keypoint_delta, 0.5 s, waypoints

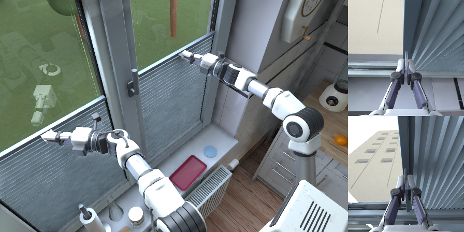R 64 635 876, -85 -2 52, -2 100 1, 3. L -370 649 458, -99 3 10, 3 100 -1, 3. Camera 2169, 2 76 65, 100 -2 0

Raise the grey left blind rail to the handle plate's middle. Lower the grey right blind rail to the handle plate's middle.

R500501501500468500499532501 L500501501500530500499466500
